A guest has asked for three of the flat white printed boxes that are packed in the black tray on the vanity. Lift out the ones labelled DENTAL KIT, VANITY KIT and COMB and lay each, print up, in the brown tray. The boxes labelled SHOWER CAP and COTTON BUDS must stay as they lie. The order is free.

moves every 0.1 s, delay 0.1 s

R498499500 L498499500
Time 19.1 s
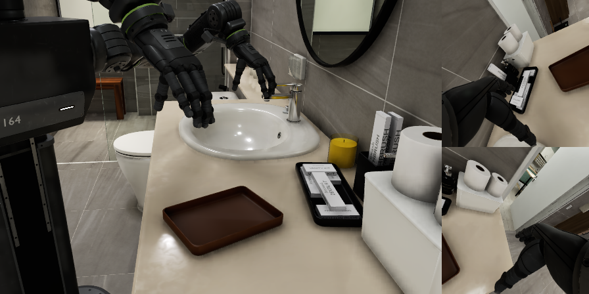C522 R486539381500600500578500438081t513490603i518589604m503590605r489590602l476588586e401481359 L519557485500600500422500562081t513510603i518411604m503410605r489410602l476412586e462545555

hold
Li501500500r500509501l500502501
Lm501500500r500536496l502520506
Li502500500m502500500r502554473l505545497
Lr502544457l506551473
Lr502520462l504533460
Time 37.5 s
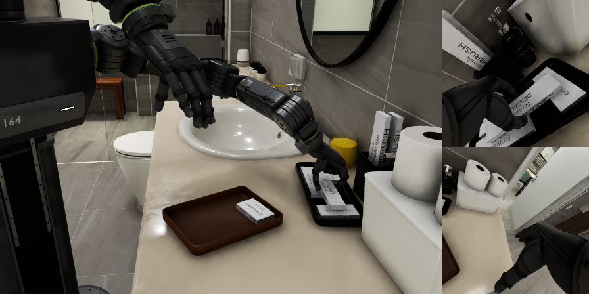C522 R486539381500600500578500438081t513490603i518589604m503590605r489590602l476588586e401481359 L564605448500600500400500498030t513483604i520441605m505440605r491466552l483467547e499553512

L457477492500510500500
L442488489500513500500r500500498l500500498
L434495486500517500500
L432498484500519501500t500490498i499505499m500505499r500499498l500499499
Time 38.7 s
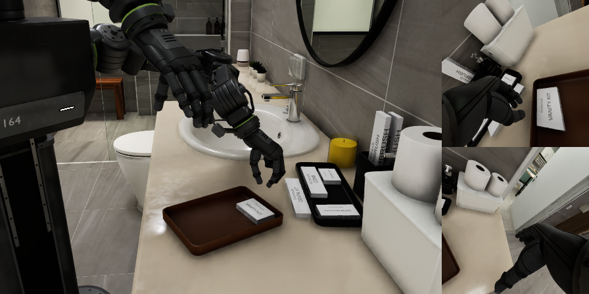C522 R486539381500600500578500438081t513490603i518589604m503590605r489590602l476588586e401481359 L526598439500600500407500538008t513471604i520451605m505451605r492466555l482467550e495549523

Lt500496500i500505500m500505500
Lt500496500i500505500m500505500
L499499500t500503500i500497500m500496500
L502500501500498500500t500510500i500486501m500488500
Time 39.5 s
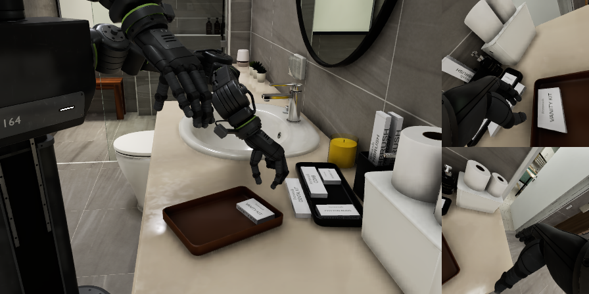C522 R486539381500600500578500438081t513490603i518589604m503590605r489590602l476588586e401481359 L528599439499600500406499533033t513483605i520438605m505437605r492466555l482467550e495550522

L529512508500481499500
L529513508500480499500
L526511508501482499500
L520509506501486500500
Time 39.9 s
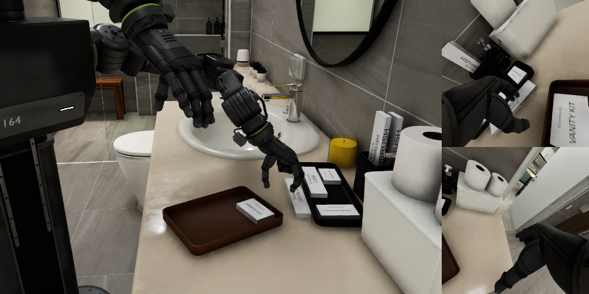C522 R486539381500600500578500438081t513490603i518589604m503590605r489590602l476588586e401481359 L537603442500600500401500513046t513490604i520432605m505432605r492466555l482467550e496553519

L514506505500490500500e504501491
L507502502500494499500
L503500501500497499500
hold
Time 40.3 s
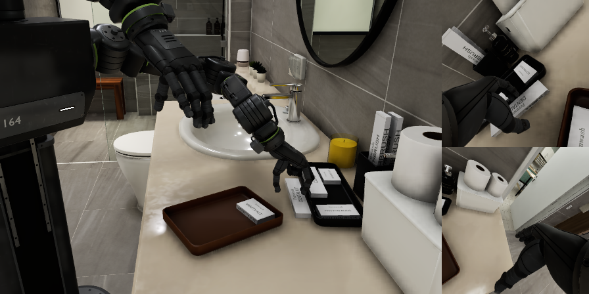C522 R486539381500600500578500438081t513490603i518589604m503590605r489590602l476588586e401481359 L542605443500600500400500502046t513490604i520432605m505432605r492466555l482467550e497553517

hold
hold
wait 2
L497503510
L497506518
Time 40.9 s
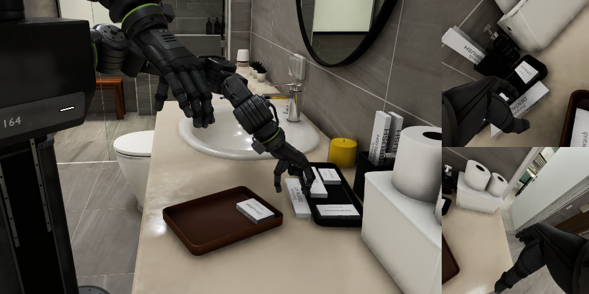C522 R486539381500600500578500438081t513490603i518589604m503590605r489590602l476588586e401481359 L542605443500600500400500502046t513490604i520432605m505432605r492466555l482467550e497553517

L497509518
L498510511
L498510504
L498508500
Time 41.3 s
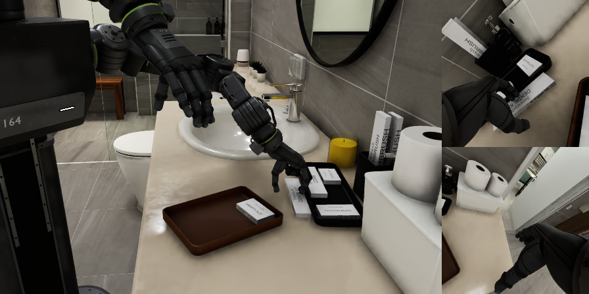C522 R486539381500600500578500438081t513490603i518589604m503590605r489590602l476588586e401481359 L542608448500600500400500502046t513490604i520432605m505432605r492466555l482467550e495553521

L495505500
L491504500
L488504500
L486504500
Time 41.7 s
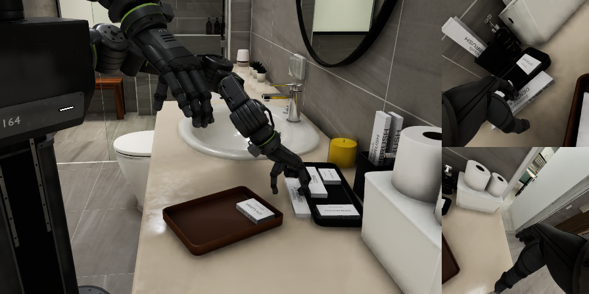C522 R486539381500600500578500438081t513490603i518589604m503590605r489590602l476588586e401481359 L540609448501600500400501502048t513490604i520429605m505430605r492466555l482467550e495553521

L485504500i499502500
L485503500i499503500m500503501
L488500500
L493496500i500504500m500505501
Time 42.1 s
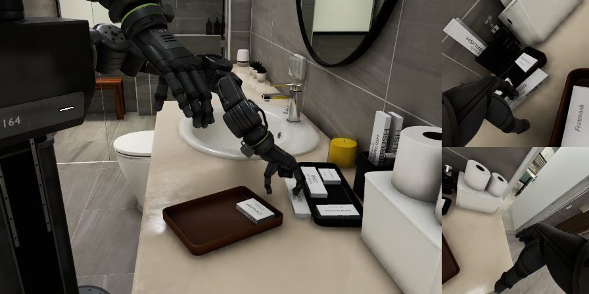C522 R486539381500600500578500438081t513490603i518589604m503590605r489590602l476588586e401481359 L537609448502600500400502502048t513490604i519431605m505428605r492466555l482467550e495553522

L501494500i500501500
L508493500m500505500
L513494500i500499500m500501500
L514497500m500499500
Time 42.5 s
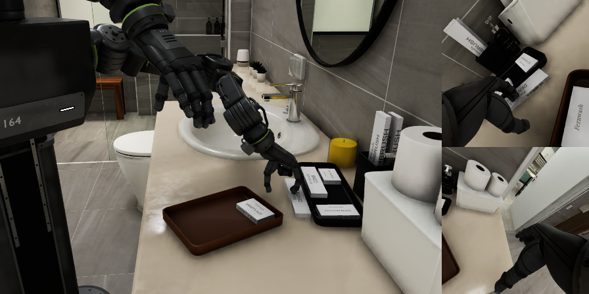C522 R486539381500600500578500438081t513490603i518589604m503590605r489590602l476588586e401481359 L538607448500600500400500502045t513491604i520432605m505433606r492466555l482467550e495552522

L510499500m500498500
hold
hold
hold
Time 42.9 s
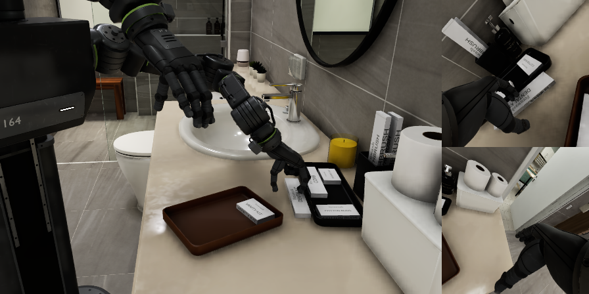C522 R486539381500600500578500438081t513490603i518589604m503590605r489590602l476588586e401481359 L541607448500600500400500502046t513490604i520432605m505431606r492466555l482467550e495552521

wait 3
L498499509
L498499520
L497498536
L496498549
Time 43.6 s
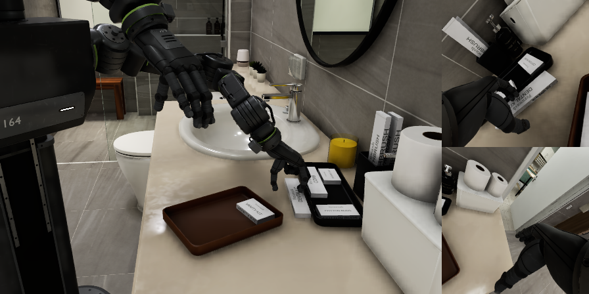C522 R486539381500600500578500438081t513490603i518589604m503590605r489590602l476588586e401481359 L541607451500600500400500502046t513490604i520432605m505431606r492466555l482467550e493550525

L495498556
L495499556
L496502545
L498506531
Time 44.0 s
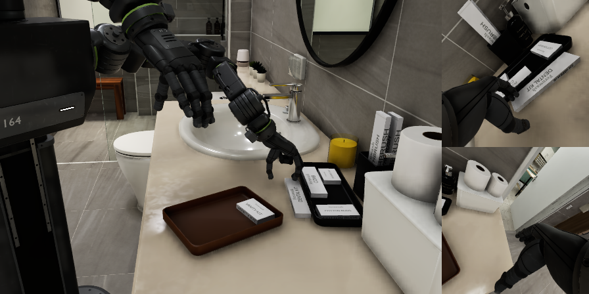C522 R486539381500600500578500438081t513490603i518589604m503590605r489590602l476588586e401481359 L540607468500600500400500502046t513490604i520432605m505431606r492466555l482467550e487540537

L498511517
L499513506
L498511498
L497506491
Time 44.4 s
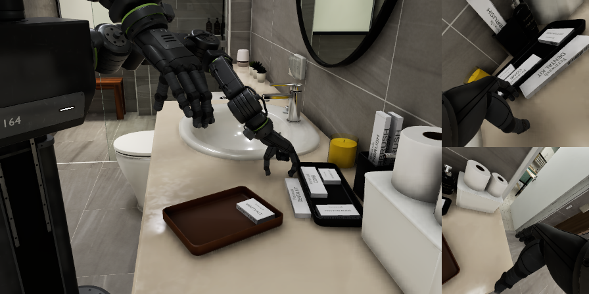C522 R486539381500600500578500438081t513490603i518589604m503590605r489590602l476588586e401481359 L540611474500600500400500502046t513490604i520432605m505431606r492466555l482467550e485539539

L492502487
L485499484
L480499482
L477499482
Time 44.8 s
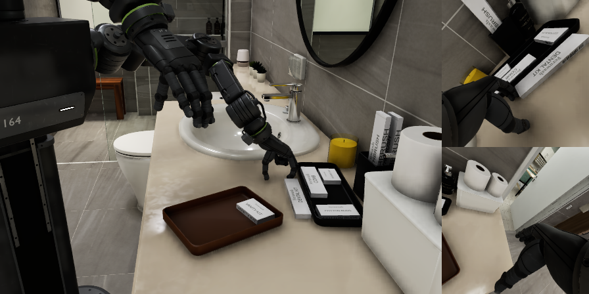C522 R486539381500600500578500438081t513490603i518589604m503590605r489590602l476588586e401481359 L537612470500600500400500502046t513490604i520432605m505431606r492466555l482467550e487542537

L476499482
L477499483
L483494489
L490489495
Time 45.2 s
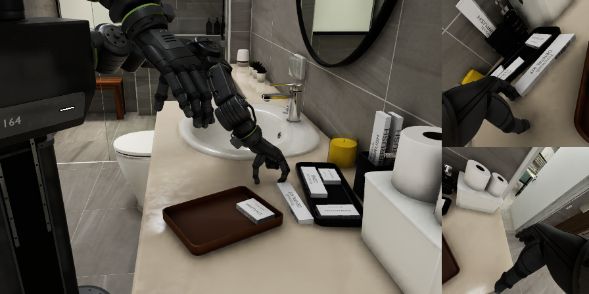C522 R486539381500600500578500438081t513490603i518589604m503590605r489590602l476588586e401481359 L530612465500600500400500502046t513490604i520432605m505431606r492466555l482467550e488544535

L498484498500498500500
L503483495500496500500
L511486484500492500500e512509483
L517491472500490500500e521511469
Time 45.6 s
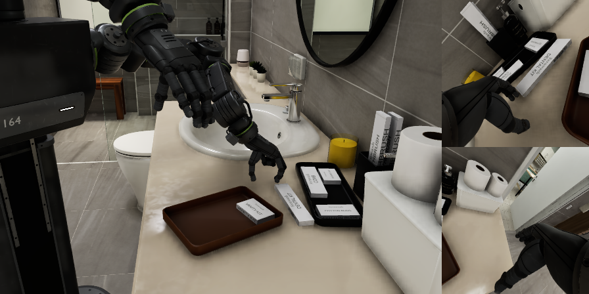C522 R486539381500600500578500438081t513490603i518589604m503590605r489590602l476588586e401481359 L530607463500600500400500499046t513490604i520432605m505431606r492466555l482467550e489544534

L520495464500489500500e529500458
L520497462500489500500e532486452
L519496465500489499500e529481453
L517495471501490499500e523481459
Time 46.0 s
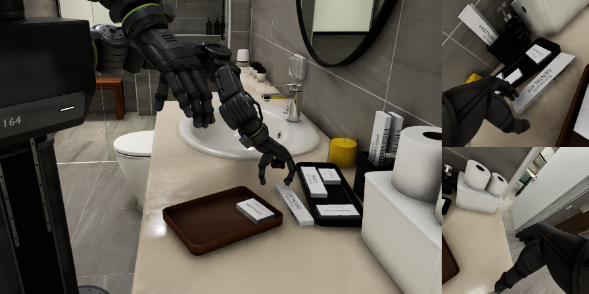C522 R486539381500600500578500438081t513490603i518589604m503590605r489590602l476588586e401481359 L536606452499600500401499487046t513490604i520432605m505431606r492466555l482467550e498543520

L513496478501493499500e516487468
Le509492481
L503498494
hold
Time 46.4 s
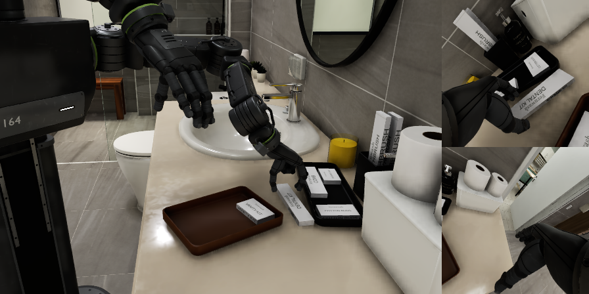C522 R486539381500600500578500438081t513490603i518589604m503590605r489590602l476588586e401481359 L540606446500600501402500480046t513490604i520432605m505431606r492466555l482467550e502540512

hold
hold
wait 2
L499503502500501500500
L499507504500503500500
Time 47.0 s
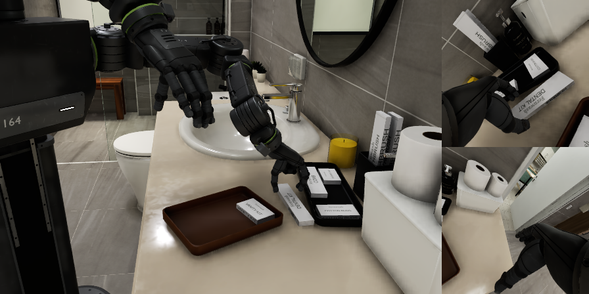C522 R486539381500600500578500438081t513490603i518589604m503590605r489590602l476588586e401481359 L540605446500600501402500480046t513490604i520432605m505431606r492466555l482467550e502539512

L499512505
L499514503
L499514502
L499512500
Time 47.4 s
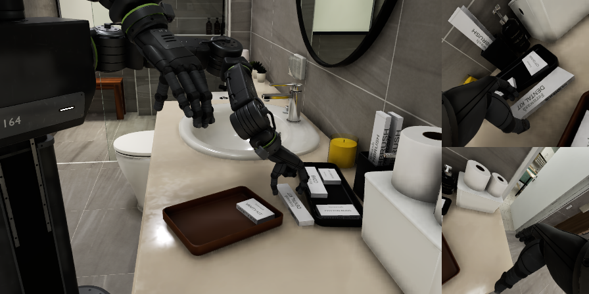C522 R486539381500600500578500438081t513490603i518589604m503590605r489590602l476588586e401481359 L541609447500600501402500482046t513490604i520432605m505431606r492466555l482467550e501541513

L499507500
hold
hold
hold
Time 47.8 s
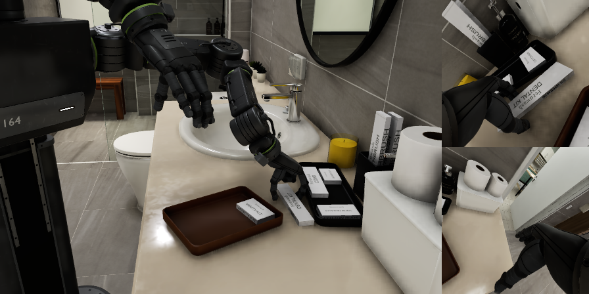C522 R486539381500600500578500438081t513490603i518589604m503590605r489590602l476588586e401481359 L541612447500600501402500482046t513490604i520432605m505432605r492466555l482467550e501542513

Lt500495500i500505500m500505500
hold
Lt500495500i500505500m500505500
Lt500496500i500505500m500505500
Lt500496500i500505500m500505500
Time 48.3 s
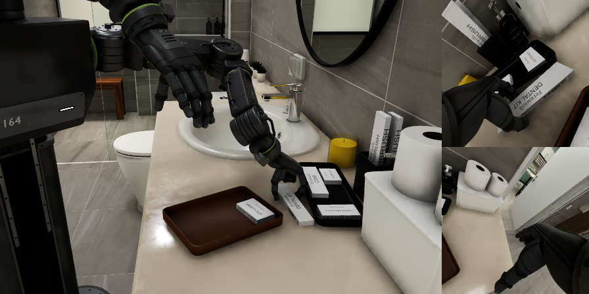C522 R486539381500600500578500438081t513490603i518589604m503590605r489590602l476588586e401481359 L541612447500600501402500482037t513486605i520437605m505436605r492466555l482467550e501542513

Lt500496500i500505500m500505500
Lt500501500i501500500m500505500
Lt500499500i500501500m500501500
Lt500494499i500503499m500502499
Lt501488498i499505499m500504499r500500498l500500498
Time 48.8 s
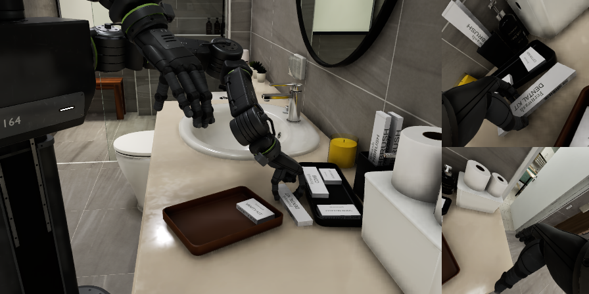C522 R486539381500600500578500438081t513490603i518589604m503590605r489590602l476588586e401481359 L541612447500600501402500482032t513484605i520440605m505440605r492466555l482467550e501542513

Lt501486497i499506499m500505498l501500498
Lr500500497
L499496500i499507499m500506498l501500498
L499490500r500500498
L498477500r500500498l500500498e500490503
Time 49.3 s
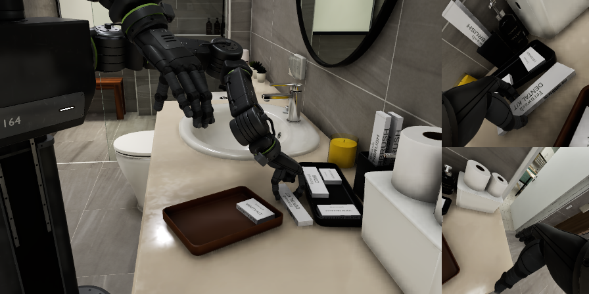C522 R486539381500600500578500438081t513490603i518589604m503590605r489590602l476588586e401481359 L541611447500600501402500482030t513483604i520440605m506440605r492466552l483467547e501541513

L496463499500501500500e500479506
L485459496500505499500r500500498l500500498e500472507
L467466491500513500500e499473507
L454479487500519500500r500500498l500499498e498481508
